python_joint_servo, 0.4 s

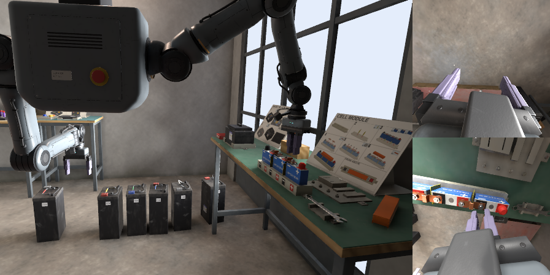R joints 24 130 -78 108 -37 22 145, 118 -688 963, 0 0 -100, -87 -49 0, 16. L joints 4 1 0 96 5 -100 -5, 455 259 751, 0 0 -100, 0 -100 0, 94. Torso joints 420. Base. Camera -770 -295 1175, 98 -7 -19, -6 -100 3
right.servo_j([0.427, 2.269, -1.356, 1.878, -0.642, 0.385, 2.524])
right.gripper.move(0.016)
left.servo_j([0.066, 0.014, 0.004, 1.683, 0.079, -1.749, -0.083])
left.gripper.move(0.094)
torso.move(0.420)
base.move(0.000, 0.000, 0.000)

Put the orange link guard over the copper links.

right.servo_j([0.426, 2.280, -1.346, 1.880, -0.652, 0.397, 2.523])
